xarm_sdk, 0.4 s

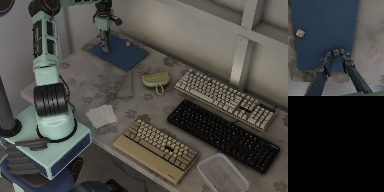R 587 245 45, -1 0 -100, -95 -32 0, 23. Base. Camera -599 -873 1332, 56 42 -71, 60 -80 0
arm.set_servo_cartesian([586.7, 244.7, 44.7, 179.7, 0.3, -71.2])
arm.set_gripper_position(142)
base.move(0.0, 0.0, 0.0)

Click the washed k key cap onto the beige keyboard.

arm.set_servo_cartesian([586.5, 244.0, 35.4, 179.7, 0.2, -69.8])
base.move(-0.1, -0.2, 0.0)
